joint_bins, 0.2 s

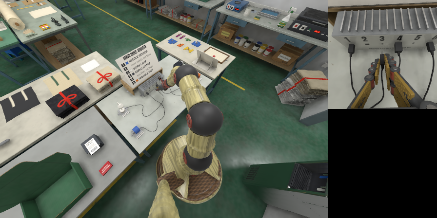R joints 13 25 61 59 -104 -22 -107, 760 -60 83, 52 26 -81, 43 -90 -1, 12. Torso joints 318. Base. Camera 41 164 993, 45 -19 -87, -38 -93 0

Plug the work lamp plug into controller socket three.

126 137 123 123 127 129 132 0 128 128 128 128
